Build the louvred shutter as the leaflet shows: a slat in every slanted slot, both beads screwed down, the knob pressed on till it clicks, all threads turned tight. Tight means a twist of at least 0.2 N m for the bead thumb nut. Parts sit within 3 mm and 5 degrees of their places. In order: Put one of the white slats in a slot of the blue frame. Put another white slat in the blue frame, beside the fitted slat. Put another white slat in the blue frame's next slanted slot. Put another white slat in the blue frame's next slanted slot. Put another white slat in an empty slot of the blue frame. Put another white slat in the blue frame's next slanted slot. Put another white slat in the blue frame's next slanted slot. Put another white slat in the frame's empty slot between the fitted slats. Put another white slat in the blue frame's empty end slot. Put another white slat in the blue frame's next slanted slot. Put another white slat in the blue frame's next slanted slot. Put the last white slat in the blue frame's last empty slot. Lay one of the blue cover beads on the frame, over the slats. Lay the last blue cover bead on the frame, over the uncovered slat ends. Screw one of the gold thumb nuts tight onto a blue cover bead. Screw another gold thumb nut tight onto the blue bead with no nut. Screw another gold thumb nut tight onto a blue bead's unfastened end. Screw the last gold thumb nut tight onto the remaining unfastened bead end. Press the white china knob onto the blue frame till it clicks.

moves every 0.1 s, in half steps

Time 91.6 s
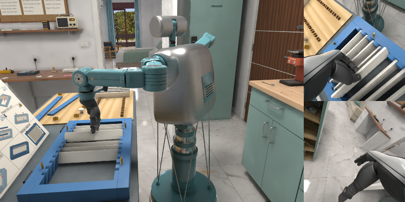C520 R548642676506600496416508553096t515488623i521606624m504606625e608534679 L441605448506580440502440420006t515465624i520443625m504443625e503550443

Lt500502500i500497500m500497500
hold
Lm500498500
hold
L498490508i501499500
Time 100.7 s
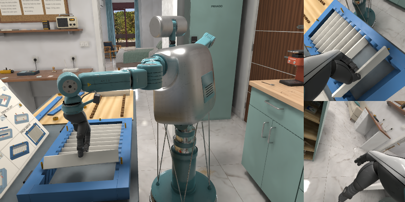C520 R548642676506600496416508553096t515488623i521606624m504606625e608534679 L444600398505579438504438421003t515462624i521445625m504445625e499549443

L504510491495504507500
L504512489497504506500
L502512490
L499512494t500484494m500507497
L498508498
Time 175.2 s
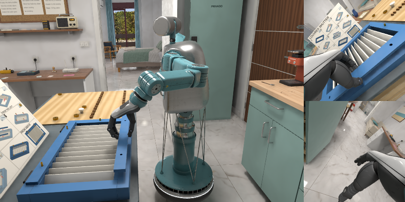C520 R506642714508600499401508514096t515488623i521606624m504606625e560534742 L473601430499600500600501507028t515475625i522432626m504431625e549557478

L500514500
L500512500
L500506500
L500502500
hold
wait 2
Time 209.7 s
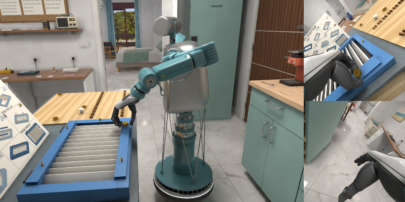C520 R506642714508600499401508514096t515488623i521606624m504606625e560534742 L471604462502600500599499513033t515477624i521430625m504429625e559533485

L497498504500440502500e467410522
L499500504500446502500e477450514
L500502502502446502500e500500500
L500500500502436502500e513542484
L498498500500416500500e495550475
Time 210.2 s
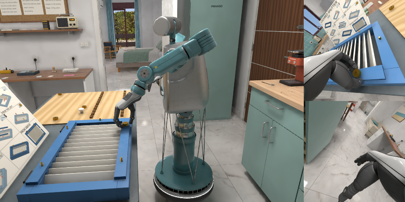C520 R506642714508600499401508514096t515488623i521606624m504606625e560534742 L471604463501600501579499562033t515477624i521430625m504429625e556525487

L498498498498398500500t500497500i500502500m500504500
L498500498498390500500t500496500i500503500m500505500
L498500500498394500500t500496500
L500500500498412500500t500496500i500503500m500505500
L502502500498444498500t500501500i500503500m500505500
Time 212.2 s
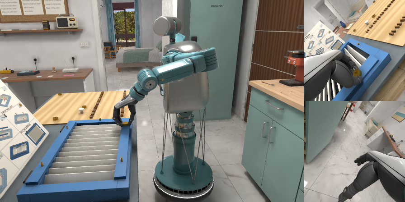C520 R506642714508600499401508514096t515488623i521606624m504606625e560534742 L471604462500600500598500480018t516471623i521436625m504440625e558544482

L502500500500610500500
L502500500498612500500
L502498500498612500500
L502498500498610498500t500486496i500511496m501507497
L502498500500594498500t500494499i500505499m500503499
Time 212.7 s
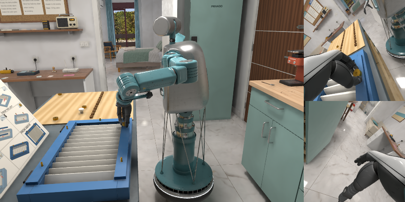C520 R506642714508600499401508514096t515488623i521606624m504606625e560534742 L471604463499600500535500406018t516471624i521436625m504440625e535552476

L502498500500570498500t500501500i500499500m500499500
L504498501498540500500t500501500
L502500500498516500500t500501500i499498500m500498500
L502500500t500502500i500498500m500498500
Lt500504500i500496500m500496500
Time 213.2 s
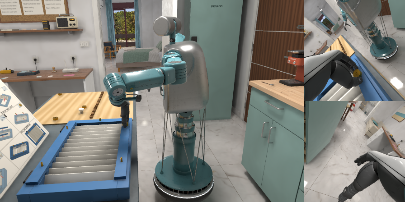C520 R506642714508600499401508514096t515488623i521606624m504606625e560534742 L471604463500600500501500400023t516473624i521433625m504436626e526553475

Lt500505500m500491499
Lt500503500i500497500
Lm500495499
L500500500500492500500m501499500
L500500500500476500500
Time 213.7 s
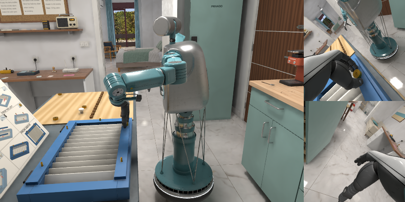C520 R506642714508600499401508514096t515488623i521606624m504606625e560534742 L471604463500600500504500400033t515477624i521429625m504428625e526553475

L500500500500450500500
L500500500500418500500m500501500
L502500500500394500500
L502498500500386502500e612484522
L500498500500386502500
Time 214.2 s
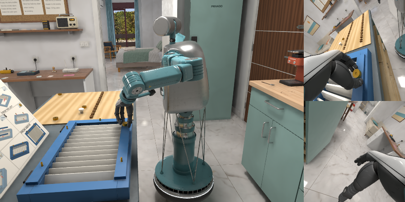C520 R506642714508600499401508514096t515488623i521606624m504606625e560534742 L471604463501600499571499429033t515477624i521429625m504429625e546550478

L500500500502386502500
L500500500502394502500
L500498500500410502500
L500498500500422502500
L500498500500430502500e483404525
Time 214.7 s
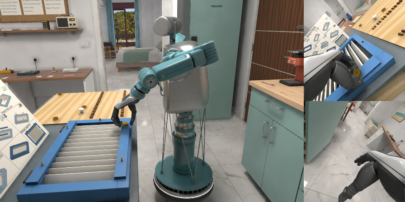C520 R506642714508600499401508514096t515488623i521606624m504606625e560534742 L471604462501600500599499511033t515477624i521429625m504429625e559533485

L500498502500440502500
L497500504500448502500e468436516
L497502504502450500500e491488502
L500502500502446500500e512532490
L500500498500428500500e508550479
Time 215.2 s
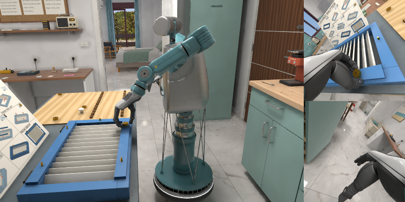C520 R506642714508600499401508514096t515488623i521606624m504606625e560534742 L471604463501600501581499558033t515477624i521429625m504429625e555522488

L498498498498406502500i500502500m500501500
L496498497498392502500t500496500i500505500m500504500
L498500500498388500500i500505500
L500500500498404498500i500505500m500504500
L502500500500428498500t500497500i500505500m500504500
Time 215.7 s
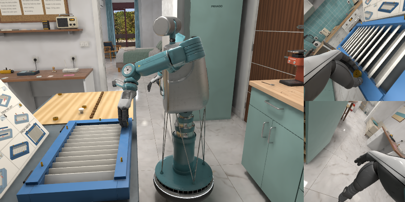C520 R506642714508600499401508514096t515488623i521606624m504606625e560534742 L471603463500600500506500600025t515474624i521434625m504433625e542532480

L502502500500476498500i500505500m500504500
L502502500500526498500t500497500i500501500m500504500
L502502500500568500500t500501500m500504500e555476519
L502500500500594500500m500505500
L502500500500606500500t499498500i500503499m499500500
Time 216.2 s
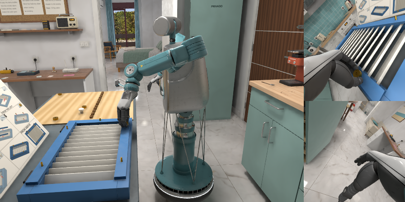C520 R506642714508600499401508514096t515488623i521606624m504606625e560534742 L471604462500600500533500594022t516474624i521436626m504439625e548529483

L502500502502606500500t500490498i500508498m500501499e561476530
L499500504502592500500t501483496i500513496m500503498e532470524
L500500502500572502500t501481495i499516495m501505498
L500500502500558502500i499517495m500506498
L500498500502554500500t503483495
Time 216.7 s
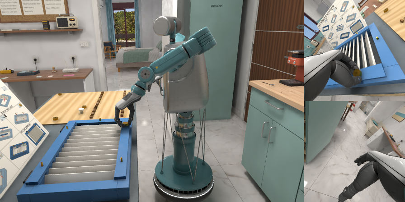C520 R506642714508600499401508514096t515488623i521606624m504606625e560534742 L471604463500600500589500546017t514470624i521436626m504439625e555522488

L500498498500554500500
L500500500500560500500
L502500500500566500500t503485495i499515495m501503498
L502500502500574500500t502487497i499514496m501502499
L502500502500588500500t502486496i499515495m501503499
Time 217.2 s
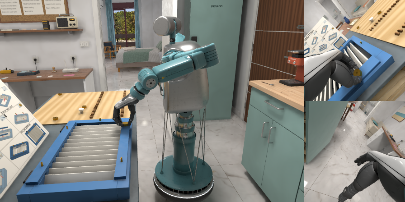C520 R506642714508600499401508514096t515488623i521606624m504606625e560534742 L471604462500600500600500491017t515470624i522436626m504440625e559540483

L502500502500604500500t503484495i499516494m500504498
L502500502500610500500t504483494i499517494m500505498
L502500500500612498500
L502500500498612498500
L502498500498606500500t503487497i498511497m500503499
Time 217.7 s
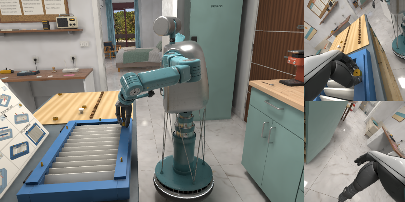C520 R506642714508600499401508514096t515488623i521606624m504606625e560534742 L470604463500600500548500412017t515470624i522437626m504440624e538551476

L504498501500586500500t500496499i499503499m500501500
L504498501500560498500t499500500i500499500m500499500
L504500501498516498500t499501500i501499500m500498500
L502500500498474498500t500502500i501499500m500498500
L502500498498430500500t500502500i500498500m500497500
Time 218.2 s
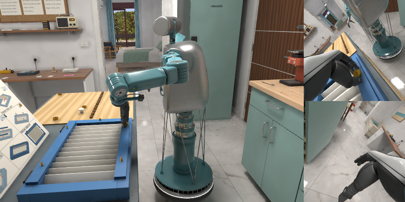C520 R506642714508600499401508514096t515488623i521606624m504606625e560534742 L471604463500600500514500401021t514472624i522434626m504438625e529552475

L502500498500400500500t501506500i500493500m500492500
L502498500500386500500i499494499m500491500e609488517
L500500500500384500500t501503500m501492500
L500500502500384502500i499499499m500497500
L500498502500388502500
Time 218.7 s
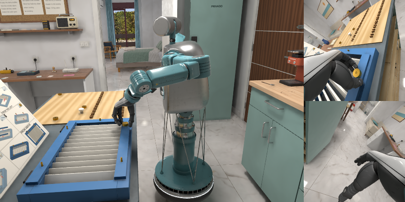C520 R506642714508600499401508514096t515488623i521606624m504606625e560534742 L471604462502600499590498456034t515477624i522429625m504428625e553547480

L500498500499402504500m500501500
L498498500501416504500i500501500m500501500
L500498502501426504500
L500498502500438502500
L499498504500448502500e455410524
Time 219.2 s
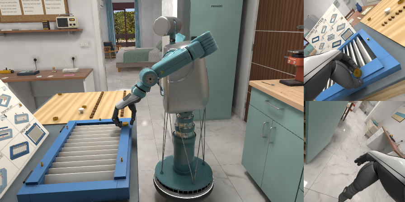C520 R506642714508600499401508514096t515488623i521606624m504606625e560534742 L471604462501600500596499529033t515477624i521430625m504429625e556524488

L499500504502452502500e469450514
L499502504502452502500e498500500
L500502500500446500500e517542485
L498500498500426500500
L498498498500404500500t500498500i500502500m500502500e473542470
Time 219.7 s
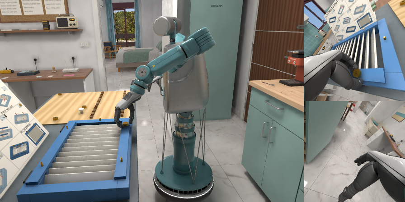C520 R506642714508600499401508514096t515488623i521606624m504606625e560534742 L471604463501600501569499572033t515477624i521430625m504429625e553524487

L498498500498392502500t500496500i500504500m500505500
L498498500498392500500t500496500
L500500500498410500500t500496500i500504500m500505500
L500502500500436498500t500496500i500504500m500505500
L502502500500486498500t500496500i500504500m500505500
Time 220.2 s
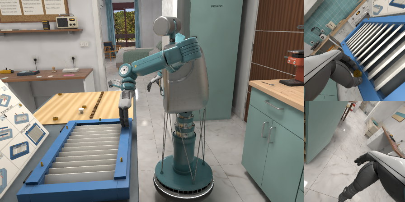C520 R506642714508600499401508514096t515488623i521606624m504606625e560534742 L471603463499600500493500600023t515473624i521435625m504435625e538532480

L500502500500534498500t500501500i500504500m500505500
L502500500500574500500i500499500m500505500
L502500500500598500500t500498500i500501500m501500500
L502500502500606500500t501489497i499505498m500500499e571476532
L499502504502604500500t501482495i499511497m500502498
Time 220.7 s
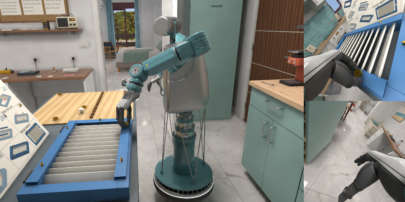C520 R506642714508600499401508514096t515488623i521606624m504606625e560534742 L471604462501600500555500584020t515472624i521435626m504438625e551525485

L498500502502586500500t501480493i499514495m500506497e520466524
L500498502502564502500t501482495i500514496
L500498502500552502500t501483495
L498498500500548500500
L498498500500552500500
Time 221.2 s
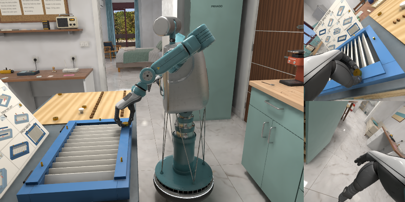C520 R506642714508600499401508514096t515488623i521606624m504606625e560534742 L471604462501600500593500538017t515470624i522436625m504439625e554520489

L500498500500560500500t501487497i499511497m501504499
L500500502500568500500t501489497i499510497
L500500502500574500500t501487496i499512496
L500500502500590500500t501484495i499513496m500505498
L500500502500604500500t501482494i499514495m500506497
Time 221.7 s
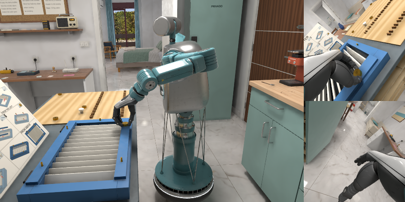C520 R506642714508600499401508514096t515488623i521606624m504606625e560534742 L471604462500600500597500474018t515470624i521436626m504439625e557544482

L500500502500612500500
L502498502498612500500
L502498502498612500500
L502498502498606498500t501488496i500510497m500504498
L502498502498588498500t500496499i500503499m500501499
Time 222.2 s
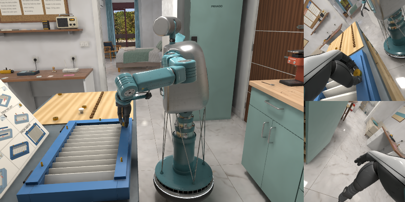C520 R506642714508600499401508514096t515488623i521606624m504606625e560534742 L470604462499600500530501405017t515470624i521436625m504439625e533552476

L502498500498564498500t500501500i500499500m500499500
L504498501498534498500i500498500m500498500
Lt500501500i500498500m500497500
L502502498t500501500i500497500m500497500
Lt500505500i500495500m500493500
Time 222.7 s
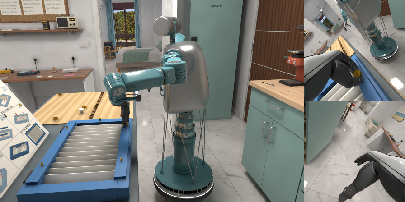C520 R506642714508600499401508514096t515488623i521606624m504606625e560534742 L471603463500600500501500400023t515473624i521434625m504436625e526553475

Lt500505500m500493501
Lt500504500
L500500500500496500500t500501500
L500500500500482500500
L500500500500462500500
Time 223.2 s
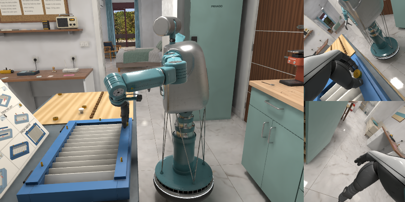C520 R506642714508600499401508514096t515488623i521606624m504606625e560534742 L471604463500600500507500400033t515477624i521429625m504430625e527552475

L502500498500430500500
L502500498500402500500
L502500500500388500500
L500500500500386502500
L500500500500386502500
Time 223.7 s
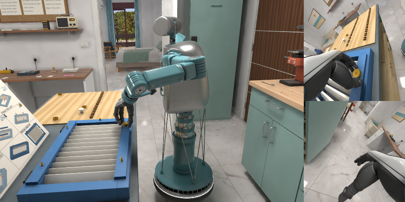C520 R506642714508600499401508514096t515488623i521606624m504606625e560534742 L471604462501600499579499439033t515477624i521429625m504430625e549548479

L500498500500390502500
L500498500500404502500e545434531
L500498500500418502500
L500500500500426502500
L500498502500438502500
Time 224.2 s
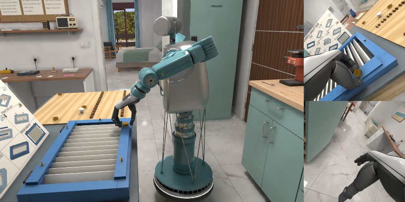C520 R506642714508600499401508514096t515488623i521606624m504606625e560534742 L471604462501600499598499519032t515477624i521430625m504430625e557528486

L500498502500450502500
L500500502502456502500e460440519
L499502504502458502500e491492502
L500500500502456500500e516530489
L498500500500438500500
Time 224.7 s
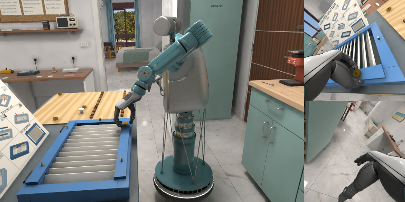C520 R506642714508600499401508514096t515488623i521606624m504606625e560534742 L471604463501600501582499557032t515477624i521430625m504430625e551517489

L498500500500416500500
L498498498498400502500t500495500i500505500m500505500
L498500498498390500500
L500500498498398500500t500495500i500505500m500506500
L502502500500420498500t500495500i500505500m500506500e442538473
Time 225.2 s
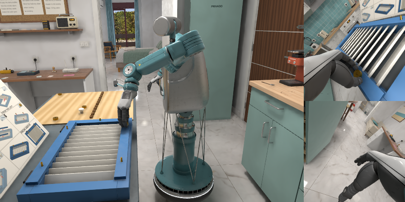C520 R506642714508600499401508514096t515488623i521606624m504606625e560534742 L471603462499600500510500600024t515473624i521434625m504434626e541526482

Lt501500500i500505500m500506500
L500502500500510498500t501501500i500505500m500506500
L500502500500556500500i500500499m500506500
L500502502500590500500t501497499i500502499m500501499
L502500502500604500500t500489497i500506498m500501498
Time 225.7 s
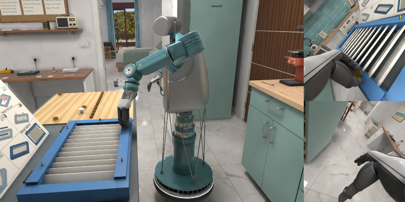C520 R506642714508600499401508514096t515488623i521606624m504606625e560534742 L471604462500600500529500596020t515474625i521436625m504441626e545524483

L501500504502608498500t501482495i499512497m501503498
L502500502502596500500t501479494i499516495m501506497
L502500502502570502500t501482495
L500500502500552500500
L500500500500544500500m500507497e495490505
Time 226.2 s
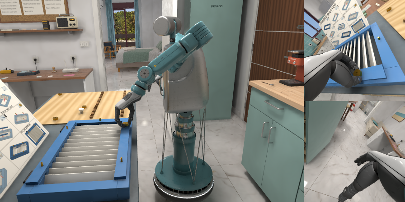C520 R506642714508600499401508514096t515488623i521606624m504606625e560534742 L471604462500600500587500550017t514470624i522436626m504440625e551516490

L500498498500542500500e524534490
L502498498502546500500
L502500500502558500500
L502500500500568498500
L502500502498576498500
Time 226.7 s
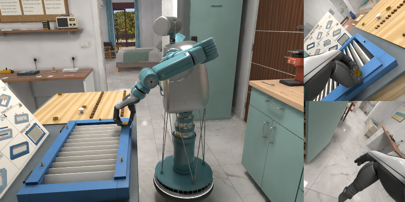C520 R506642714508600499401508514096t515488623i521606624m504606625e560534742 L471604462500600500600500504017t515470624i522436626m504441625e559535485

L502500502500592500500
L502500500500606500500
L502500500500612500500
L502500500498612498500
L502500500498610498500
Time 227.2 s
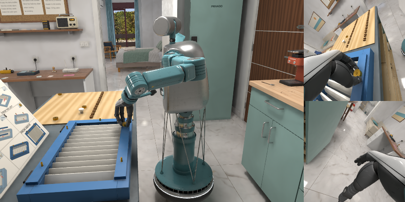C520 R506642714508600499401508514096t515488623i521606624m504606625e560534742 L471604463500600500563500422017t514470624i522436626m504441625e543550477

L502498500498604500500t502488497i499511497m500504499
L502498500500586500500t500497500i500503500m500501500
L502498498500556498500t500501500i500499500m500499500
L502500498498512498500t500501500i500499500m500499500
L502500500498470498500t500502499i500498499m500498499
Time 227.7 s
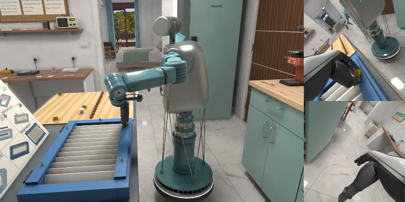C520 R506642714508600499401508514096t515488623i521606624m504606625e560534742 L471604463500600500507500400020t514472624i522434626m503439626e527552475

L502500500498434500500t500502499i500498499m500498499
L502500500500412500500t500506500i500494499m500491499
L502500500500402500500t501505501i500495500m501490500
L500500500500400502500t501503501
L500500500502400502500i499500500m501497500
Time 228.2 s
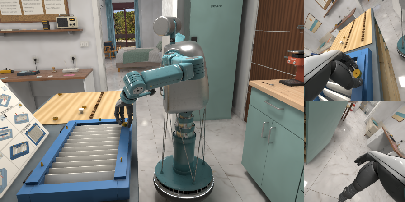C520 R506642714508600499401508514096t515488623i521606624m504606625e560534742 L471604462501600499573499432034t514478624i522429625m504428625e547548478

L500498500502400502500t501494500i499504500m500504500e578468529
L500498502500400502500t500493500i500505500
L500498502500406502500t500494500i500505500
L500498502501420504500t500495500i500502500m500504500
L500498502501448504500t500496500i499500500m500504500
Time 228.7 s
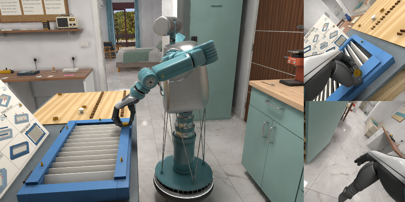C520 R506642714508600499401508514096t515488623i521606624m504606625e560534742 L471604462501600500600499509023t515471625i521433626m504433625e559533485

L500498502500498502500t501500500i500499500m500504500
L500500500500542500500t501501500m500504501
L498502500502572500500m500504501
L498500502502588500500m500505500
L499500504500594500500t500496499i500503499m500501499
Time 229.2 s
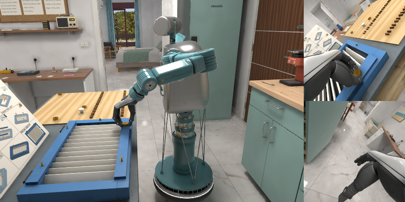C520 R506642714508600499401508514096t515488623i521606624m504606625e560534742 L471604462500600500596500472022t516472625i521431626m504438626e557544482

L499500504500594500500t500488497i500507498m500503498
L502500502500594500500t501481494i499512497m501505497
L502500502500594500500t502479493i499512497m501507497
L500498502498592498500
L500498502498588498500t501487496i500507498m500505498
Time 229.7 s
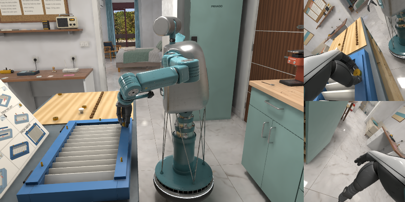C520 R506642714508600499401508514096t515488623i521606624m504606625e560534742 L471604462499600500542500409018t515469624i521434625m504438625e537551476

L502498502500576498500t500497500i500502500m500501500
L502498502500552498500t499501500i500499500m500499500
L502500502498512498500t499501500i500498500m500498500
L502500500498478500500t499501500i500497500m500497500
L500500500498464500500t499501499i500497500m500497500
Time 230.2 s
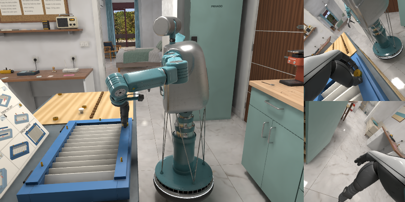C520 R506642714508600499401508514096t515488623i521606624m504606625e560534742 L471603463500600501514501401023t515473625i521432625m504436626e528552475

L498500500498456500500t500504499i500495500m500492500
L498502500500442500500i500497500
L500500498500426500500i500499500
L502500498500420500500
L502500500500422500500t500496500i500503500m501505499
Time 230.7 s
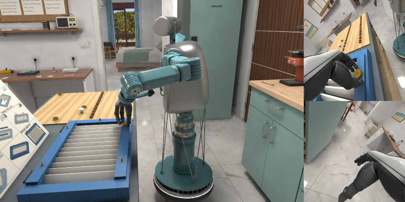C520 R506642714508600499401508514096t515488623i521606624m504606625e560534742 L470604462501600500565499424033t515476624i521429625m503429626e543549477

L500500500500430502500i500504500
L500498500500446502500i500504500m500506500
L500498500502472502500t500497500i500504500m500504500
Lt500502500i500504500m500504500
L500502500500498500500i500504500m500505500
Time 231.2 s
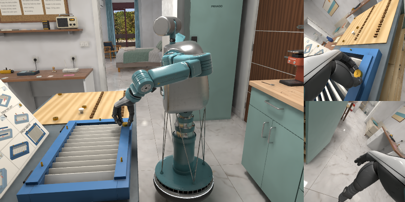C520 R506642714508600499401508514096t515488623i521606624m504606625e560534742 L470603462500600500589500454023t515474624i521434625m504436625e553546480

Li500505500m500505500
Li499500500m500505500
L500500498i500499500m500505500
Lt501498500i500503499m500501499
L500500500500502500500t501490498i500508498m500502498
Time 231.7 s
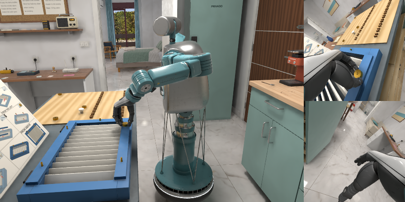C520 R506642714508600499401508514096t515488623i521606624m504606625e560534742 L470604462500600500589500455022t515475624i521435626m504441626e553546480

L502500500500508500500t502481495i499514496m500505497
L502500500500516500500t502476492i499518494m500507497
L500500500500526500500
L500500500500534500500t502477492i499520493m501508497
L500500500500538500500t502473490i499522491m501508496
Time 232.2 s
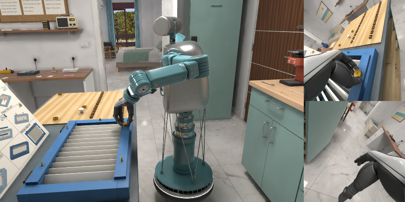C520 R506642714508600499401508514096t515488623i521606624m504606625e560534742 L470604462500600500580500440017t516471624i521437626m504442624e549548479

L500500502500538500500t502470488i499524490m501509496
L500500502500536500500t502468487i498526489m501510495
L500500502500534500500i497524490
L500500502498534498500i493520491
L502500500498532498500t503467486m501511495
